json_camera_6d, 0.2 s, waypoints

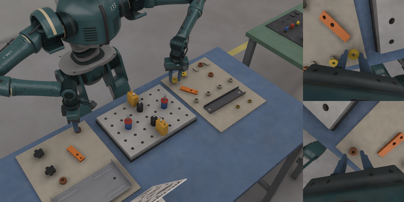R -318 101 1381, -3 69 72, 15 72 -68, 40. L 115 -110 1608, -3 69 72, -99 9 -12, 32. Base. Camera 1971, 3 -69 -72
{"right": {"position": [-0.318, 0.101, 1.381], "rotation": [0.988, -0.090, 0.125, 0.152, 0.718, -0.680], "gripper": 0.040}, "left": {"position": [0.115, -0.110, 1.608], "rotation": [0.146, 0.714, -0.684, -0.989, 0.087, -0.120], "gripper": 0.032}, "base": [0.000, 0.000, 0.000]}

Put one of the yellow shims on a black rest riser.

{"right": {"position": [-0.318, 0.101, 1.381], "rotation": [0.988, -0.090, 0.125, 0.152, 0.718, -0.679], "gripper": 0.040}, "left": {"position": [0.092, -0.111, 1.564], "rotation": [0.146, 0.716, -0.682, -0.989, 0.087, -0.121], "gripper": 0.001}, "base": [0.000, 0.000, 0.000]}
